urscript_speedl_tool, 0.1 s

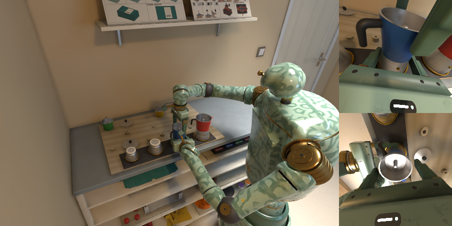R 56 637 866, 0 100 0, -43 0 90, 98. L 56 718 863, -20 31 93, 98 -1 21, 75. Base. Camera 1637, 0 53 85, 100 0 0

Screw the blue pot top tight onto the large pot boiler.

speedl(in_tool([-0.011, 0.001, -0.020, 0.05, 0.05, -1.03]), a=5) # right
rq_move(28) # right
speedl(in_tool([0.000, 0.000, 0.000, 0.00, 0.00, 0.00]), a=5) # left
rq_move(114) # left
set_base([0.000, 0.000, 0.00])
